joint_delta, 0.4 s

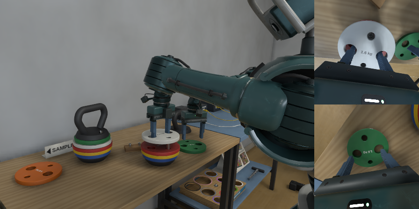R joints 96 69 -108 112 -93 77 -93, 407 -329 59, 0 0 -100, 70 71 0, 80. L joints 99 -14 -107 56 -72 79 -135, 477 -131 113, 0 -1 -100, -37 -93 1, 63. Torso joints 334. Base. Camera 93 659 412, 45 -87 -20, -89 -46 3

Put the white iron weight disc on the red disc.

R499501499501498499501500 L502501496504502494502490 T501 B500500500
